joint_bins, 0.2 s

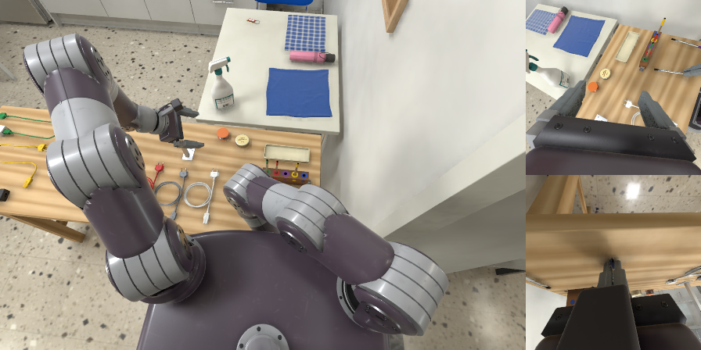R joints -56 90 18 96 28 -52 -158, 300 25 19, 52 12 -84, -21 98 1, 7. L joints 31 44 23 92 75 45 3, 493 278 288, 42 -54 -73, -91 -30 -30, 94. Torso joints 928. Camera 5 10 984, 45 5 -89, 11 -99 0

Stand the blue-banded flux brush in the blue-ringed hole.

129 121 131 135 127 124 138 0 128 128 128 128 128 128 128 255 128
